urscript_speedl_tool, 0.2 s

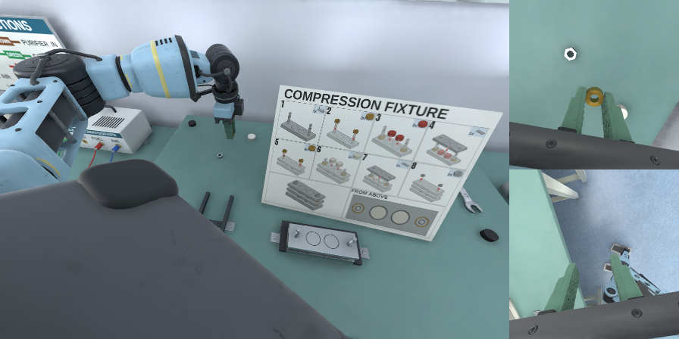R 427 300 -137, 1 100 1, -16 1 -99, 41. L -76 398 493, 1 100 1, 16 -1 99, 21. Base. Head 39 50. Camera 471, 0 76 65, 100 0 0

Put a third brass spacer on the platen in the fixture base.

speedl(in_tool([0.000, 0.000, 0.000, 0.00, 0.00, 0.00]), a=5) # right
rq_move(159) # right
speedl(in_tool([0.146, -0.180, -0.012, 0.00, 0.00, 0.00]), a=5) # left
rq_move(255) # left
set_base([0.000, 0.000, 0.00])
set_head([0.00, 0.00])
